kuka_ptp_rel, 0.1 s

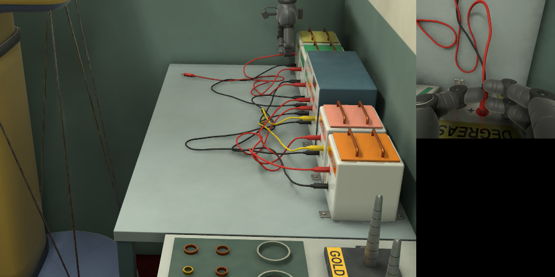R joints 83 -8 -109 65 -70 -1 73, 778 258 71, 4 0 -100, -3 100 0, 0, tips 0 -14 159, 15 6 160, -15 10 160. Torso joints 882. Base. Camera 604 -1704 682, -4 90 -43, 100 5 0

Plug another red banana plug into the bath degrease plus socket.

PTP_REL {A1 0.02, A2 0.07, A3 -0.01, A4 -0.16, A5 0.02, A6 0.09, A7 -0.22}
